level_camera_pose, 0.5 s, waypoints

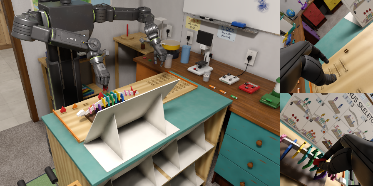R -151 556 991, -1 100 1, 59 1 -81, 0, tips 12 30 105, 14 43 106, 5 37 56, -8 35 50, -18 34 45. L 133 545 1268, 0 100 0, -64 0 77, 18, tips 12 -18 105, 13 -61 106, 5 -36 62, -8 -33 56, -18 -33 50. Base. Camera 721, 2 51 86, 100 -4 0
R462639498499600501559501419000t500500500i500500500m500500500r500500500l500500500 L533636567500600500436500577018t500500500i500500500m500500500r500500500l500500500 B500500500

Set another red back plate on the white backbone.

R466640496500600501558501419000t502507498i501494499 Li500499500
